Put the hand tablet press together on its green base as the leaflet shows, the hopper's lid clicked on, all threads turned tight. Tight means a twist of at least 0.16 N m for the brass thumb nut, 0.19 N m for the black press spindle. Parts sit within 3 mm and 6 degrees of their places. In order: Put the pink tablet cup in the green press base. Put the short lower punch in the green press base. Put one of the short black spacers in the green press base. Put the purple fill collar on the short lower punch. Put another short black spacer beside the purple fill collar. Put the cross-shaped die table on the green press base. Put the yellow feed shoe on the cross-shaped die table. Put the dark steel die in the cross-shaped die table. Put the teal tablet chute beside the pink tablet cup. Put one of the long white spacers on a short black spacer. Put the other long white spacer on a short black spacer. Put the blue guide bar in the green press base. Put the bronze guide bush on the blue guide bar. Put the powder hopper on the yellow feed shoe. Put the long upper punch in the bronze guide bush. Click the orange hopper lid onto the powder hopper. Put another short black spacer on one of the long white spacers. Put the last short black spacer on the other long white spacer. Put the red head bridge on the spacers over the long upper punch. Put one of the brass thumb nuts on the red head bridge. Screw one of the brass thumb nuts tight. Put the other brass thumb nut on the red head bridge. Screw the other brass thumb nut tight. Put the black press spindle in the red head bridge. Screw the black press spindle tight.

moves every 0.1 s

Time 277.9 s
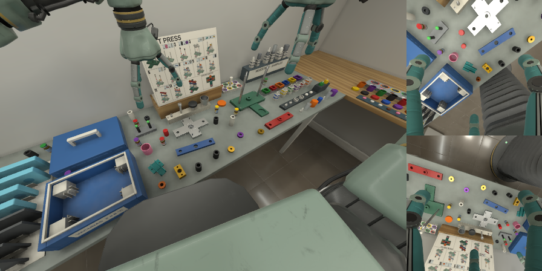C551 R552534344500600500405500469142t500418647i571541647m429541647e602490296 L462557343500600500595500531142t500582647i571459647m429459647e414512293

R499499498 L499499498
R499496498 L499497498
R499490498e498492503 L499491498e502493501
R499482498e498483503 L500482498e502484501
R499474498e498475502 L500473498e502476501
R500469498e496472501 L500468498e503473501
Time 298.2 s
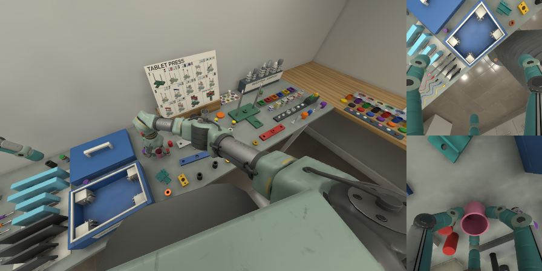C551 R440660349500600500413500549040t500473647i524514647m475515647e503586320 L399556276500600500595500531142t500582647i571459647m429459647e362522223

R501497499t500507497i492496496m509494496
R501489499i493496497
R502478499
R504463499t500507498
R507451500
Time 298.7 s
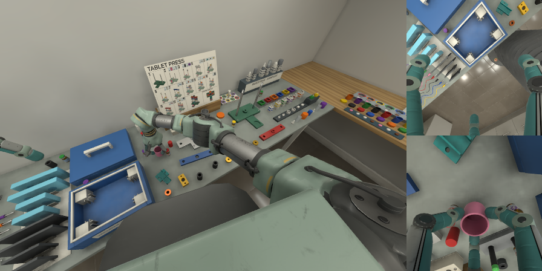C551 R440653349500600500413500549039t500474646i524514646m475514647e506583323 L399556276500600500595500531142t500582647i571459647m429459647e362522223

R513440501i492495497m509494496
R520434502t500508497i491495497m510494496
R531433503500500499500t500509497i490495497m511493496
R540437505500499499500t500510496i489494496
R551446507
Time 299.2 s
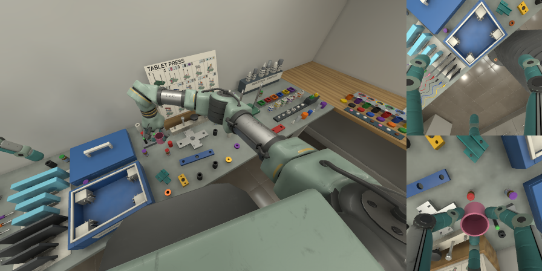C551 R450624351500600501412500548039t500474647i524514646m475514646e520568335 L399556276500600500595500531142t500582647i571459647m429459647e362522223

R558454508
R566465509t500509497m512492495
R570474510499499500500
R573485511
R574493511
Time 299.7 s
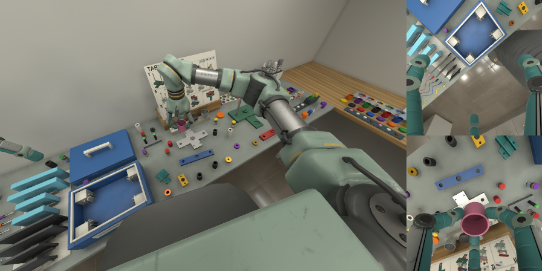C551 R480609355500600501412499547039t500474646i524514646m475514646e549559342 L399556276500600500595500531142t500582647i571459647m429459647e361522222

R574501511
R574507511
R573512510
R572516510500499500500
R571519510
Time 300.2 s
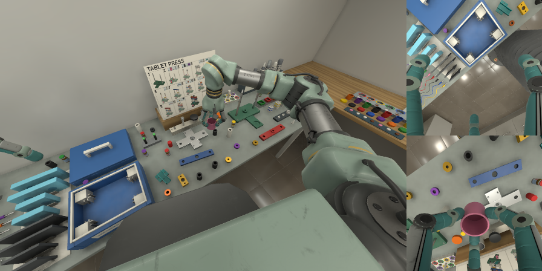C551 R514613361500600500412500547039t500474646i524514646m475514646e580560337 L399556276500600500595500531142t500582647i571459647m429459647e361522222

R570522510500499499500
R569525510
R568528510
R567531510
R566533510500499500500
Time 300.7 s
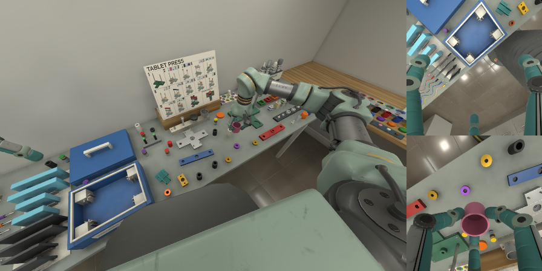C551 R546626366500600500411500546039t500474646i524514646m475514646e603564324 L399556276500600500595500531142t500582647i571459647m429459647e361522222

R564535509
R562536508 L500499499
R555535507
R546532506
R533526505
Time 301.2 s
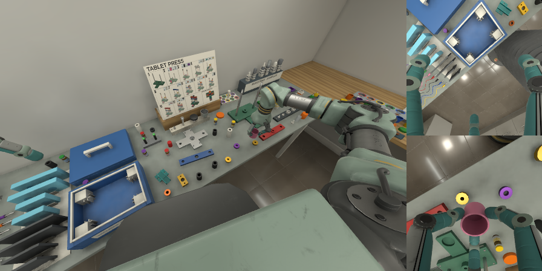C551 R573643370500600500411500545039t500474646i524514646m475514646e614569314 L398556276500600500595500531142t500582647i571459647m429459647e360522222

R521519503
R510510501i489494496m511491495
hold
R500499499
hold
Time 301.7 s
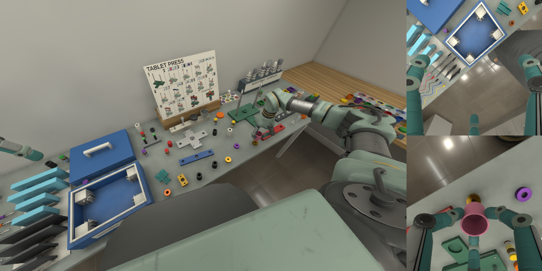C551 R579648371500600500411500545039t500474647i523514646m475514646e614570313 L398556276500600500595500531142t500582647i571459647m429459647e361522222

hold
hold
hold
R499499499
R498499499
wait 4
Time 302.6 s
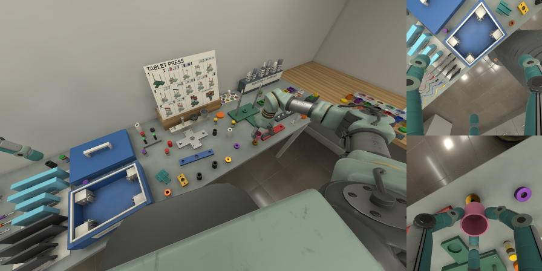C551 R578648371500600500411500545039t500474647i523514646m475514646e614571313 L398556276500600500595500531142t500582647i571459647m429459647e361522222

B500494504
B501482511
R502499499 B503469518
B504459524
B504451529
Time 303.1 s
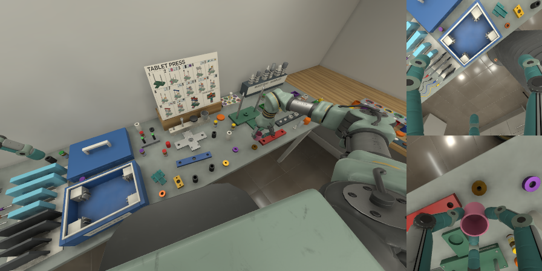C551 R580648372501600500411500545039t500474647i523514646m475514646e615571312 L400557277500600500595500531142t500582647i571459647m429459647e360522225

B505445533
B505442534
B505443534
Ri490493496m512493495 B505447532
B505454528
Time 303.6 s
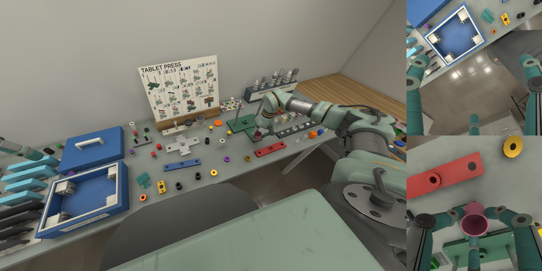C551 R578648371500600500411500545039t500474647i524513646m475514646e612571311 L398556277500600500595500531142t500582647i571459647m429459647e357522223

B503463522
B502474515
B501487508
hold
hold
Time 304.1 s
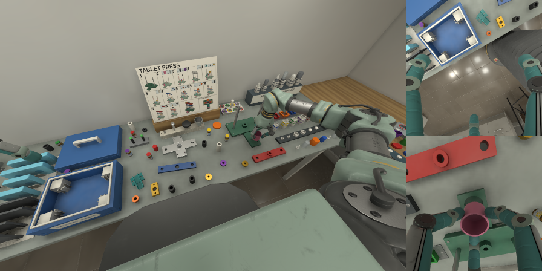C551 R577648371500600500411500545038t500474647i524513646m475514646e613570313 L397556276500600500595500531142t500582647i571459647m429459647e359523221

hold
hold
hold
hold
hold
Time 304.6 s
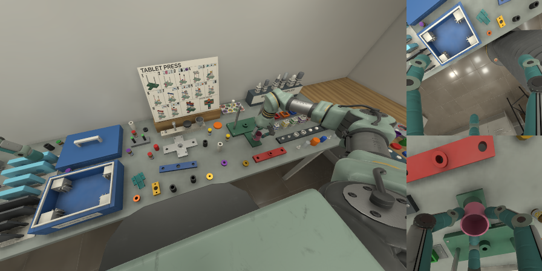C551 R578648371500600500411500545038t500474647i524513646m475514646e614570313 L398556276500600500595500531142t500582647i571459647m429459647e360522222

hold
hold
hold
hold
R501507500
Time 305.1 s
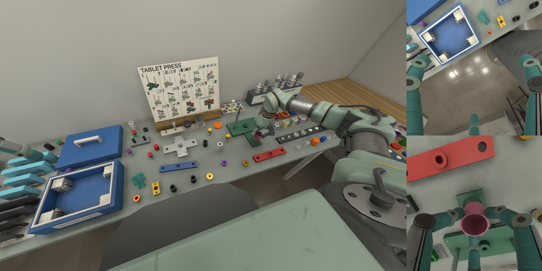C551 R579648371500600500411500545038t500474647i524513646m475514646e615571313 L398556276500600500595500531142t500582647i571459647m429459647e361522223

R502514501499500500500
R502519501
R501517500
R501513499i490495496m511491495
R501509499
